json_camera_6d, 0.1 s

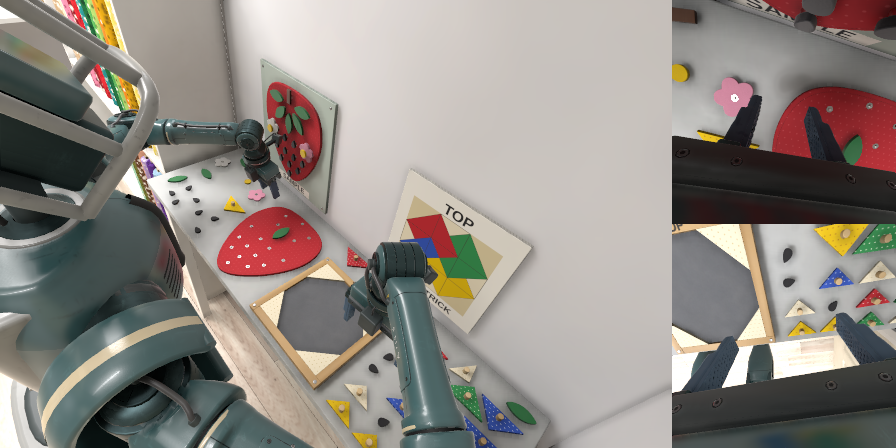R 68 202 623, -9 70 70, 72 54 -44, 110. L -200 -105 1041, 8 58 81, 69 55 -47, 49. Base. Camera 742, 9 -71 -70
{"right": {"position": [0.068, 0.202, 0.623], "rotation": [0.692, -0.464, 0.552, 0.716, 0.538, -0.445], "gripper": 0.110}, "left": {"position": [-0.200, -0.105, 1.041], "rotation": [0.718, -0.599, 0.354, 0.691, 0.552, -0.467], "gripper": 0.049}, "base": [0.000, 0.000, 0.000]}

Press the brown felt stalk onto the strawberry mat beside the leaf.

{"right": {"position": [0.068, 0.203, 0.623], "rotation": [0.692, -0.464, 0.553, 0.716, 0.538, -0.445], "gripper": 0.110}, "left": {"position": [-0.221, -0.144, 1.078], "rotation": [0.665, -0.685, 0.297, 0.733, 0.524, -0.433], "gripper": 0.049}, "base": [0.000, 0.000, 0.000]}
